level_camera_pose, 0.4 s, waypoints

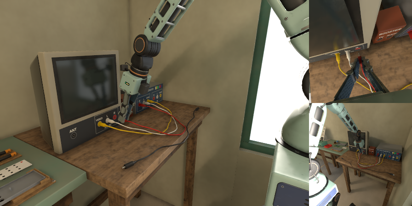R -115 262 687, -33 93 18, 50 1 86, 11. Camera 318, 0 29 96, 100 0 0
R471566422467593518550501586011

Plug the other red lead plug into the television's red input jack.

R469564424467593518550501586000
